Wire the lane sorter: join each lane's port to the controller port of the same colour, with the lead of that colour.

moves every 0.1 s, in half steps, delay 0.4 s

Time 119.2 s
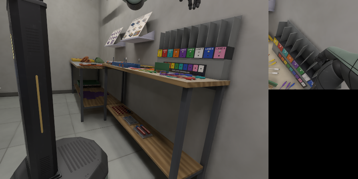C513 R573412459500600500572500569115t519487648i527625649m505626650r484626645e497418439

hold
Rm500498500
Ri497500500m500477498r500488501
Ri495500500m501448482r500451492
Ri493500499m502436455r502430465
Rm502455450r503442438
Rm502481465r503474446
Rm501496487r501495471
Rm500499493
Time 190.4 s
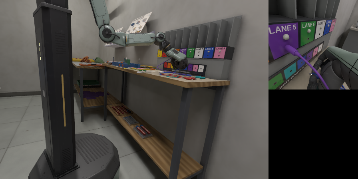C513 R584511483528589535579499438000t522542629i525566631m508554576r486552567e456462467

hold
R500500500
hold
R500500500
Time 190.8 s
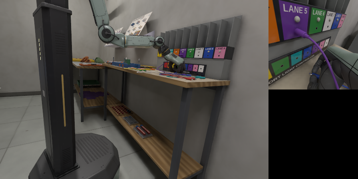C513 R582518485524591535583500444000t521542629i525566631m508554576r486552568e456462467

Rm500499501r500499501
R500500500t501501499i500500499m500500502r500498504
Rt501497500i499506499m500499508r500499506
Rt501494501i499510500m500499506r500499507
Rt500494501i499509500m500500504r500499507
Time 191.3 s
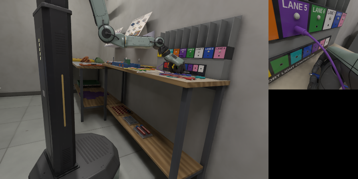C513 R582518485524591535583500444000t521542629i525566631m508554577r486551568e456462467

Rt500496500m500500503r500499505
Ri500501500m500500506r500499503
hold
hold
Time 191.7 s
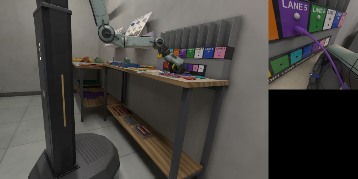C513 R583518485524591535583500444008t522537629i524576631m508553584r486549577e456462467

hold
hold
hold
R500496500
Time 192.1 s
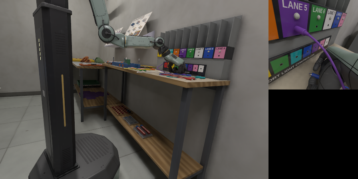C513 R583518485524591535583500444010t522536629i524577631m508553589r486548580e456462467

R497478499
R497462495500502500500
R495462482502510499500
R492474467503520498500
R491488455504528495500
R491496448504532495500
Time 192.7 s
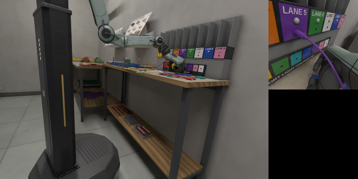C513 R582514484524591535582500443010t522536629i524577631m508553590r486548580e456463466

R492500445504536495500
R494500444504536495500
R491500448503532498500
R493500457503528498500
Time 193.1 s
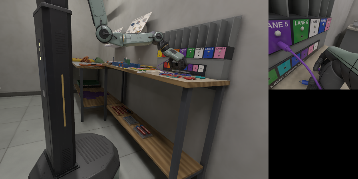C513 R581510475533589532570500428010t522536629i524577631m508553590r486548580e452464465

R496500476501516497500
hold
hold
hold
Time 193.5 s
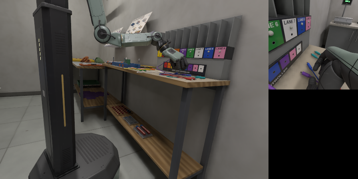C513 R580509463543587525550501413010t522536629i524577631m508553590r486548580e451464465

R514510510500512500500t500502500i500497500
R527520518500524500500t500502499i500498499
R525528519500522500500t500504498i500496498m500500498r500500498
R517534515500516500500t500502500i500499500m499500500r500500501
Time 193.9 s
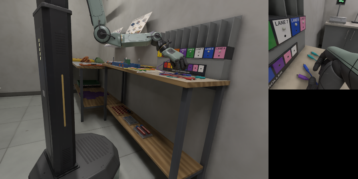C513 R579510462544586524548500412010t522536629i524577631m508553590r486548580e451464465

R507532507t500501500i500498500m500500499r500501500
R500526500500502500500t501503499i501496498m500500497r500501497
R497514499t500500501i500500501m500500501r500500501
Rr500499501
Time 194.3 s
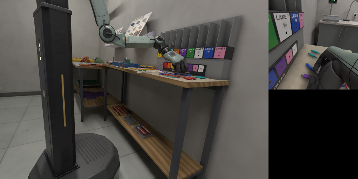C513 R585516466548586517534500406005t522539628i524574630m508552588r486548579e459462468

R500504500i499503502
Ri499503501
Rt499499500i499503501
Rt499498500i499503501
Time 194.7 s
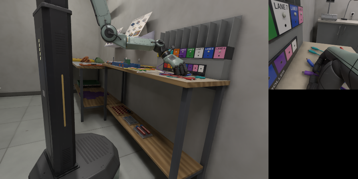C513 R584519466548586516533500405003t523540628i524572630m508552589r486548579e460461468

R500504500t500502500i500499501
R499502498t500505500i501496501
R499500498
Ri500495500
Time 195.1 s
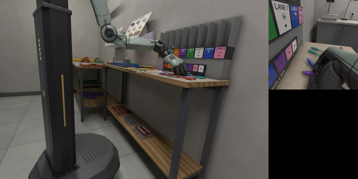C513 R585519466548586516533500405004t523539628i524573630m508552589r486548579e460461468

Rt500503500i500495500
Rt500500499i500498498
Rt500503498i501496497m500500497r500501498
Rt500504498i501495498m500500496r500500497
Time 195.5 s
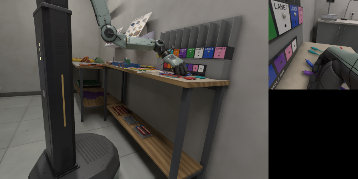C513 R584519465548586516533500406000t523544629i525570631m508552590r486548579e460461468

Rr500500496
Rm500500496r500500497
Rt501506498i501495498m500500496r500500497
Rt501506497i501494497m500500496r500501497
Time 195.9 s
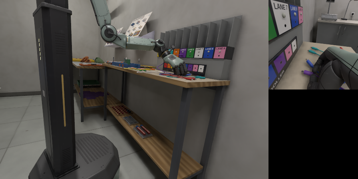C513 R584519465548586516533500406000t522543628i525568630m508552587r486549578e460461468

R501498502
R502488503500498500500t501508496i501493496m500500497r500501497
R506480508500492500500
R512484514500480500500t501509496i501492496m500501497r500501497
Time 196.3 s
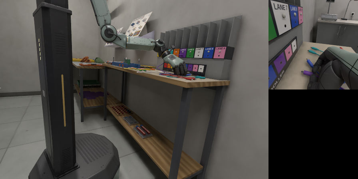C513 R584519465548586517533500406000t522544629i525567631m508553582r486549573e459461468

R514486517501474497500
R513476515501482497500m500501497r500501498
R511464512502490499500
R508458509
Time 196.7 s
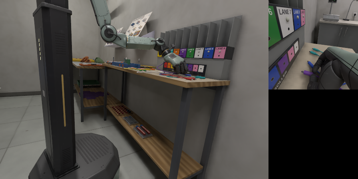C513 R586516467546586520540500408000t522544629i525567631m508553579r486550570e459462468

R503464505
R502480503
hold
hold
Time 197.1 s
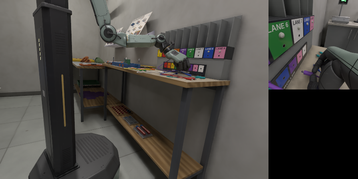C513 R588509470545586525548500413000t522544629i524568631m508554576r486551568e459462467

hold
hold
R507502503501506497500
R514504507501510497500
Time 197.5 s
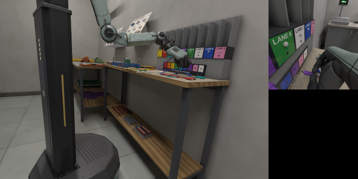C513 R588506471545586525548500413000t522544629i524568631m508554576r486551568e460461468

R517502510
R513500508
R513498508
R516500509
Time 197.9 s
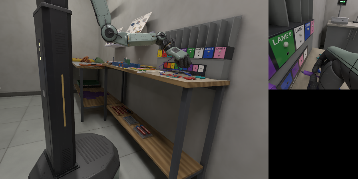C513 R590506472547585524545500411000t522544629i524568631m508554576r486551568e461461468

R516500509
R512498507
R509496506
hold
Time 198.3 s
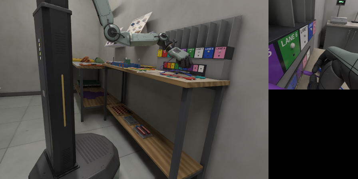C513 R593507473547585523544500410000t522544629i524568631m508554576r486551568e465459470

hold
hold
hold
hold
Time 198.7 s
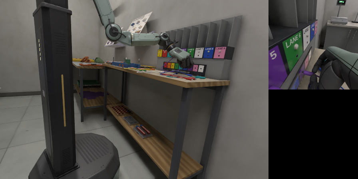C513 R594506474547585523544500410000t521544629i524568631m508554576r486551568e466459470

R504498507t503510495i502490494
R507498510t504517491i504484490m500500501
R512498514t504520489i504481488
R516496516t504520488
R521494517m500500499r500501499
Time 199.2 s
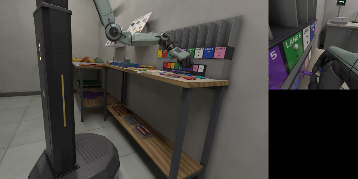C513 R594506474547585523544500410000t521544629i524568631m508554576r486551568e466459470

R523496516
R519494514i504480487
R512496511
hold
